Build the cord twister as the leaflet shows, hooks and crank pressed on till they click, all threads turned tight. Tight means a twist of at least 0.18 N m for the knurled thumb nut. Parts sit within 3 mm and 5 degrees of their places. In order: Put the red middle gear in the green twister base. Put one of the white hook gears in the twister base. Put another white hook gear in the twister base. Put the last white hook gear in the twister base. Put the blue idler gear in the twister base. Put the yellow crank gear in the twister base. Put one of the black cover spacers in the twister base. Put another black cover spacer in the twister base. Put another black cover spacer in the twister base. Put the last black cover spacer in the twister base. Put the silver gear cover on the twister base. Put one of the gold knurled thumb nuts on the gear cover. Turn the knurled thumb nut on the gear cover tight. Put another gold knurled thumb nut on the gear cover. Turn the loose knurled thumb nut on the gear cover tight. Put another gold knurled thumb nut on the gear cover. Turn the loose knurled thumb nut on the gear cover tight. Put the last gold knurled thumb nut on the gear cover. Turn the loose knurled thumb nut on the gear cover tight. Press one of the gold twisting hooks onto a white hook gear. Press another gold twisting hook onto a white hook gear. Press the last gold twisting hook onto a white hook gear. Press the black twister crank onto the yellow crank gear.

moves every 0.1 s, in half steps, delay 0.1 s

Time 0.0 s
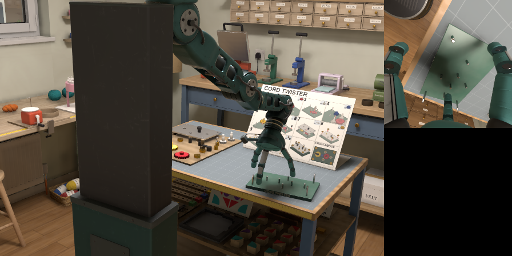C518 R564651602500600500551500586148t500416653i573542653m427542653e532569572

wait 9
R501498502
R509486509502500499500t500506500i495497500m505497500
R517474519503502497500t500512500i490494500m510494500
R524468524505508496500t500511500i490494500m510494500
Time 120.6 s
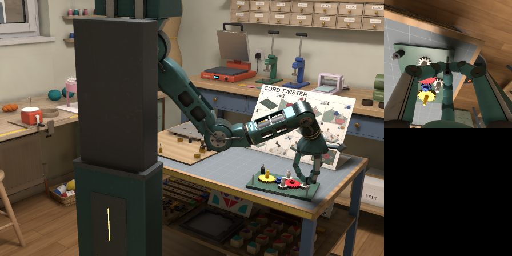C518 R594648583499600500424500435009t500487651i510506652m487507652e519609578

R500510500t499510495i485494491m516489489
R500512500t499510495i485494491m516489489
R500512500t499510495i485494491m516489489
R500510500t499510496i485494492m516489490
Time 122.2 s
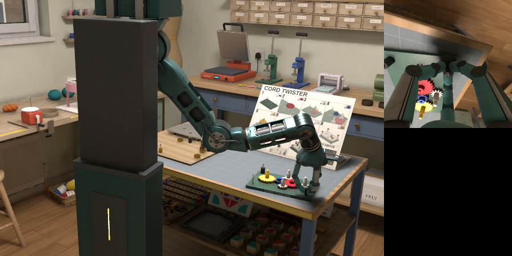C518 R595658583499600500424499435010t500487651i510506652m487507652e517611578

Rt499510495i485495492m516488490
Rt499510495i485495492m516488490
Rt499510495i485495492m517488489
Rt499510495i485495493m516488490
Rt499505498i492498497m509494496
Rt500499500i499500500m501500500
Ri501500500m499500500
Rt500498500i501501500m499501500
Ri502501499m498501499
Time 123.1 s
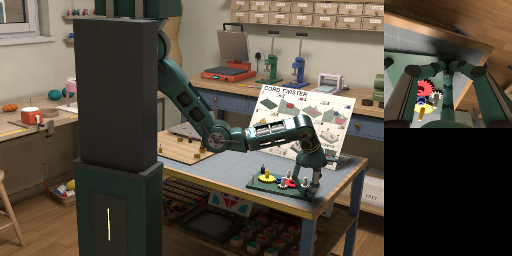C518 R595658583499600500424499435012t500485652i511506653m486508653e517611578

Rt500497499i502501499m498501499
Rt500494500i508504500m495503500
Rm496502500
Rt500497501
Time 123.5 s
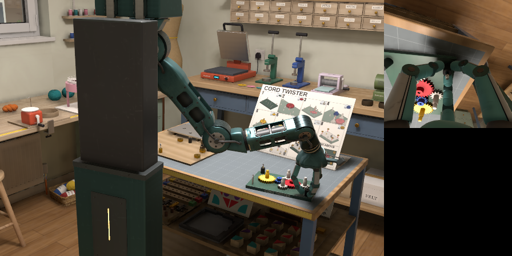C518 R595658583499600500424499435022t500480651i515509652m483510652e517611578

Ri502501500m499500500
R500490500
R500472500499500498500
R494452508499498496500
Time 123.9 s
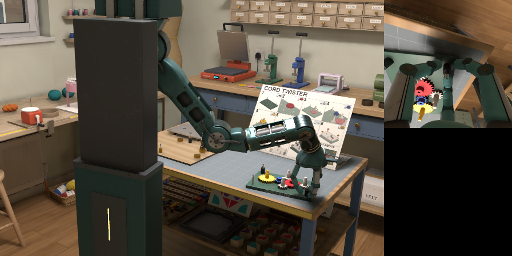C518 R595658583499600500424499435027t500479652i519511652m481511652e517611578

R484434522499496498500
R469434543500492500500
R453452565500488500500
R441474581501482502500
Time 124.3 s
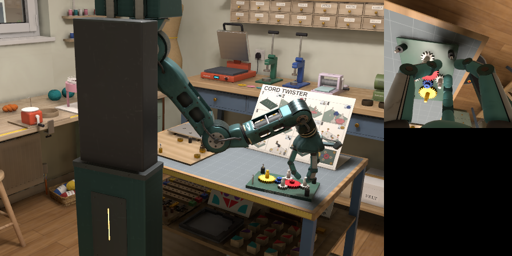C518 R590644590501600500427501432027t500479652i519511652m481511652e515612581

R438488586501480502500
R438496586501480502500
R438500586501478502500
R436500586501478502500
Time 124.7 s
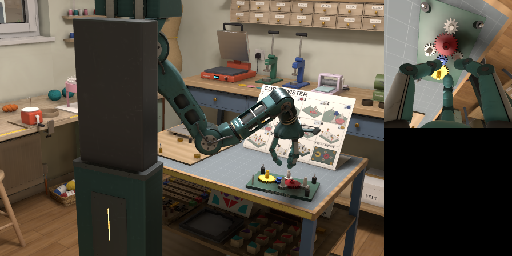C518 R578641606501600500436500423027t500479652i519511652m481511652e509616587

R436500584500478500500
R438500584500476500500
R438500586501474502500
R438500586501474502500
